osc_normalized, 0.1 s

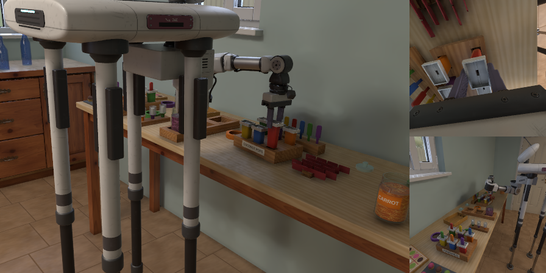R 567 -99 1005, -1 1 -100, -99 12 1, 37. Base. Camera -589 -966 1407, 65 70 -31, 74 -67 4

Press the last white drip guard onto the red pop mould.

[0.000, 0.000, -0.075, 0.000, 0.000, 0.000, 0.48, 0.000, 0.000, 0.000]
